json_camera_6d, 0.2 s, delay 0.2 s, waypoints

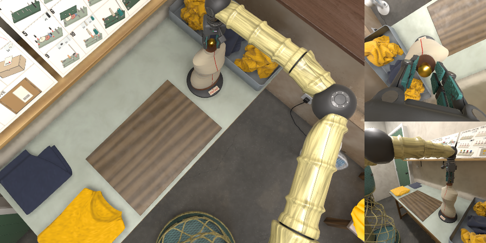R 120 -329 1168, 1 26 97, -100 5 0, 41. Base. Camera 1452, -1 -26 -97
{"arm": {"position": [0.120, -0.329, 1.168], "rotation": [0.049, 0.964, -0.260, -0.999, 0.051, -0.002], "gripper": 0.041}, "base": [0.000, 0.000, 0.000]}

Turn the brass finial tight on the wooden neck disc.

{"arm": {"position": [0.120, -0.329, 1.168], "rotation": [0.051, 0.964, -0.260, -0.999, 0.052, -0.003], "gripper": 0.001}, "base": [0.000, 0.000, 0.000]}
